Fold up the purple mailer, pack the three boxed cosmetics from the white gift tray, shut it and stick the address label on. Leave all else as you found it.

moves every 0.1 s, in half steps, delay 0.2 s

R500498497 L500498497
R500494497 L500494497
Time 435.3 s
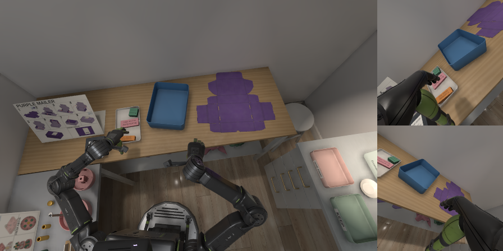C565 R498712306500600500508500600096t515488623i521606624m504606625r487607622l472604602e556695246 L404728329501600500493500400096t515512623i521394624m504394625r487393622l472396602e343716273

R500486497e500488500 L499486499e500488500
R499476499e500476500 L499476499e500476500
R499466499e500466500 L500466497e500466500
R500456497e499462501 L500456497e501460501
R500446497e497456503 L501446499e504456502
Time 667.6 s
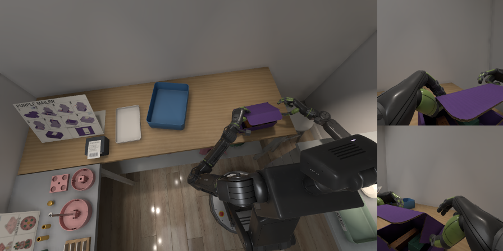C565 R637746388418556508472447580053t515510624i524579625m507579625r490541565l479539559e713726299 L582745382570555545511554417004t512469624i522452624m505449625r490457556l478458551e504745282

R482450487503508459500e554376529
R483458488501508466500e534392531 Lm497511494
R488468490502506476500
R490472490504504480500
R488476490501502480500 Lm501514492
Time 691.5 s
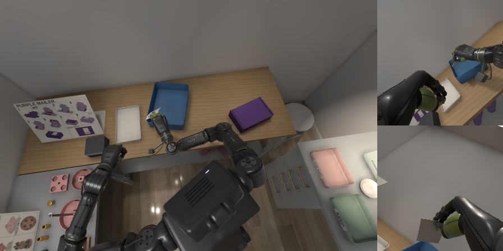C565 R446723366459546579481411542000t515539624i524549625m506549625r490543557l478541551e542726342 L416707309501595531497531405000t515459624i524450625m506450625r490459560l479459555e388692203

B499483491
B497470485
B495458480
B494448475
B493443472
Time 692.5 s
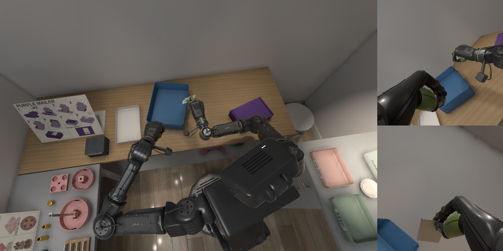C565 R499723391470546584487411544000t515539624i524549625m506549625r490543557l478541551e592726353 L462707338505595531484531406000t515459624i524450625m506450625r490459560l479459555e421692237

B496462481
B497472487
B498484493
hold
hold
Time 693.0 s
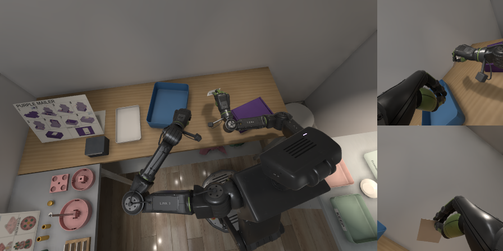C565 R534723402477546586491411545000t515539624i524549625m506549625r490543557l478541551e622726357 L492707352507595530476531408000t515459624i524450625m506450625r490459560l479459555e443692254

hold
hold
hold
hold
hold
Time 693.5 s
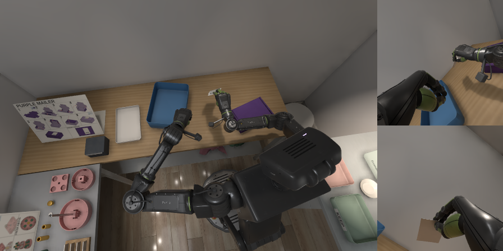C565 R534723402478546586490411545000t515539624i524549625m506549625r490543557l478541551e624726357 L492707352508595530476531408000t515459624i524450625m506450625r490459560l479459555e444692255

hold
hold
hold
R550502495500488506500t501507498i499496499 L547514521
R595506488500478514500 L593530544500502500500
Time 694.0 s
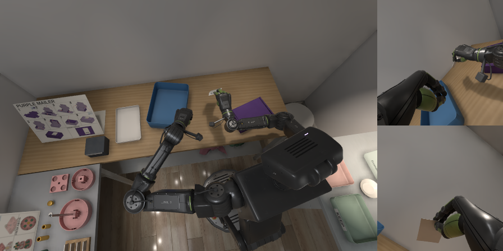C565 R535723402478546586491411545000t515539624i524549625m506549625r490543557l478541551e624726357 L493707353508595530476531408000t515459624i524450625m506450625r490459560l479459555e444692255

R616510487499474517500e652476484 L615536556
R615510486499474517500t501509497i498496498r500500499e648460477 L611536555501502501500
R608514484500474514500t501511497m500496498l500500499 L604538550501504501500
R604520482498476513500i498496498 L602540547
R602526484500478511500 L599546547
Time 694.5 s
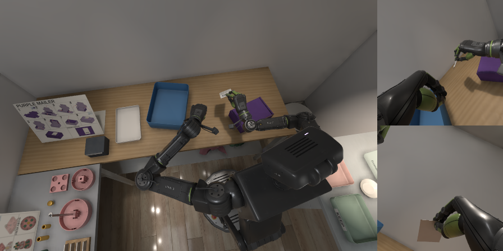C565 R553725399461543581492410544000t515539624i524548625m506549625r490543557l478541551e654722354 L511714362508595529475530408000t515459624i524450625m506450625r490459560l479459555e451704279

R600532487500480511500i499494498 L597552546501502499500
R600538487500482511500e574444456 L595558546
R597540486500484511500 L590564544503502500500
R594540486500484511500t501509497i498495498 L586570543501502501500e571536541
R588540486500484508500t500508497i498496498m500496498 L584576540500502500500
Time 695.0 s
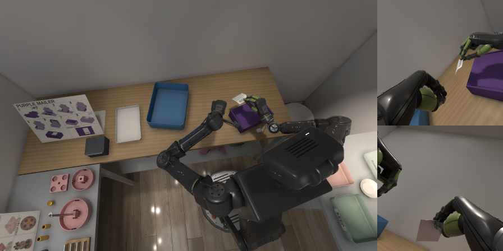C565 R583733394438537569493410543000t515540624i524549625m506550625r490543556l478541551e682708340 L541729377509595529473530409000t515459624i524450625m506450625r490459560l479459555e470717301

R551522490500490506500t501509497 L581576540501502499500
R516506496t501508497 L575572537501502499500
R497498497t500506498i499496499m500497499 L545544521501502499500
L511516506
Rl500500501 L496500498
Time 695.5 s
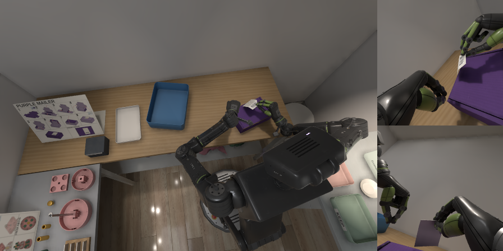C565 R600741391429533562495410542000t515540624i524549625m506550625r490543556l478541551e690701334 L564750389509595529471530409000t515459624i524450625m506450625r490459560l479459555e491727310

hold
hold
hold
R497498500
L496498498
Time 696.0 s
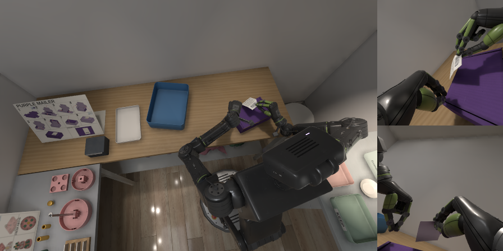C565 R599740391429533562495410542000t515539624i524548625m507550625r490543556l478541551e690701334 L566752390510595529470531410000t515459624i524450625m506450625r490459560l479459555e493728310

hold
hold
R497498497
hold
R502504490
R508514479t500507498i499498499m499496498
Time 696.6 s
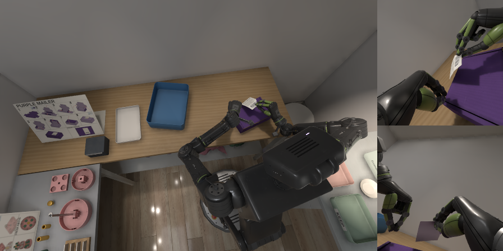C565 R599740392429533562495410542000t515539624i524548625m507550625r490543556l478541551e689701334 L565752390510595529470531410000t515459624i524450625m506450625r490459560l479459555e492728310

R511522473
R509524478
R508530479
R509536478
R509538478 L518500508
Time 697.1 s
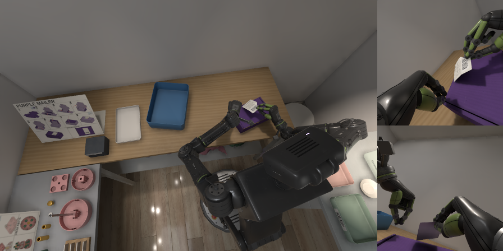C565 R601745387429533562495410542000t515538624i523547625m506549625r490543556l478541551e690702333 L565752390510595529470531410000t515459624i524450625m506450625r490459560l479459555e492728310

R508538479t501509497i500501500 L554504523
R506540483 L582504535e579492541
R505536487 L591506539e579474547
R503526492 L580516533e566462545
L559528525e550462536
